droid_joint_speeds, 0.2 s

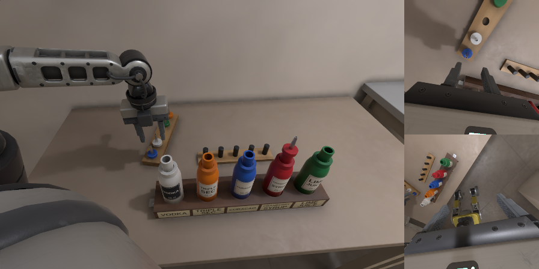R joints 158 27 -125 84 -34 103 -136, 371 -159 1303, 0 0 -100, 0 -100 0, 110. L joints 69 86 -83 115 -97 78 -105, 342 397 902, 0 -1 -100, 71 -70 0, 46. Torso joints 430. Base. Head 36 45. Camera 105 48 1306, 57 42 -71, 59 -81 0

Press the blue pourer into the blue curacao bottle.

[0.00, 0.00, 0.00, 0.00, 0.00, 0.00, 0.00, 0.00, -0.29, 0.01, -0.19, -0.22, -0.15, -0.46, -0.18, 0.58, 0.000, 0.000, 0.000, 0.00, 0.00, 0.00]
